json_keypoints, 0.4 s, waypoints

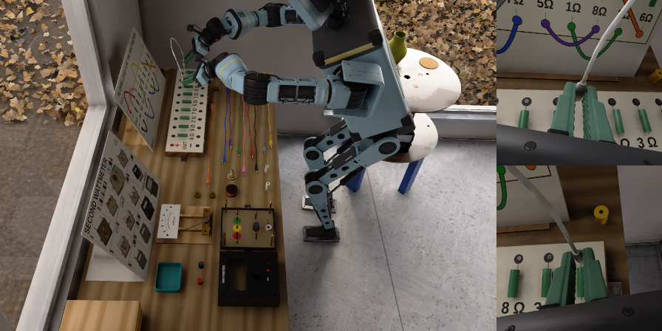R 729 -202 98, 65 15 -75, 22 -98 0, 10. L 704 -5 136, 81 -12 -57, -15 -99 0, 10. Base. Camera 417 1619 1420, 0 -67 -74, -100 -5 4
{"right": {"points": [651.6, -219.5, 187.4, 726.2, -187.2, 97.8, 732.7, -216.7, 97.7]}, "left": {"points": [607.0, 9.5, 204.1, 702.3, -20.0, 135.7, 706.7, 9.8, 135.6]}, "base": [0.0, 0.0, 0.000]}

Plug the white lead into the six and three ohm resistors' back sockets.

{"right": {"points": [664.2, -217.5, 171.6, 739.9, -189.4, 82.2, 744.4, -209.3, 82.1]}, "left": {"points": [614.0, 9.3, 199.2, 710.1, -14.6, 130.7, 712.9, 5.2, 130.7]}, "base": [0.0, 0.1, 0.000]}
